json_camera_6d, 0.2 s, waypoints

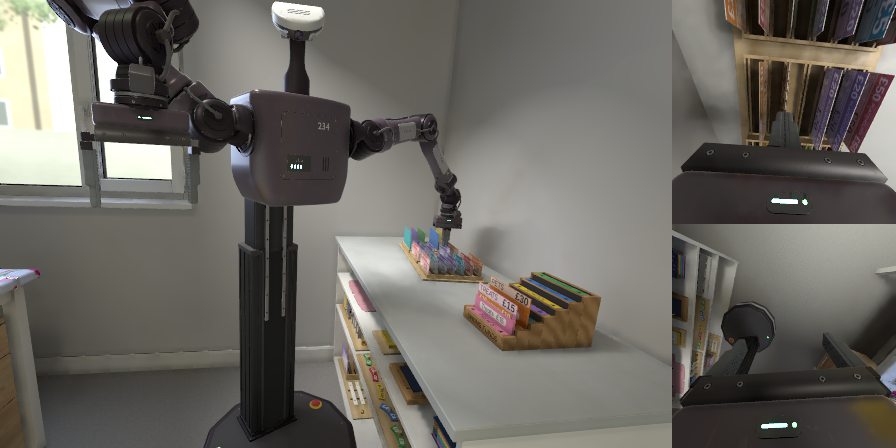R -269 -39 471, -5 98 19, -81 8 -58, 110. L 475 86 1436, -5 98 19, -100 -5 1, 0. Base. Camera 1198, 4 -98 -19
{"right": {"position": [-0.269, -0.039, 0.471], "rotation": [0.585, 0.183, -0.790, -0.809, 0.076, -0.582], "gripper": 0.110}, "left": {"position": [0.475, 0.086, 1.436], "rotation": [-0.021, 0.190, -0.982, -0.999, -0.050, 0.011], "gripper": 0.000}, "base": [0.000, 0.000, 0.000]}

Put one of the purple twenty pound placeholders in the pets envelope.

{"right": {"position": [-0.269, -0.039, 0.472], "rotation": [0.585, 0.183, -0.790, -0.810, 0.077, -0.582], "gripper": 0.110}, "left": {"position": [0.476, 0.071, 1.433], "rotation": [-0.020, 0.190, -0.982, -0.999, -0.051, 0.010], "gripper": 0.000}, "base": [0.000, 0.000, 0.000]}
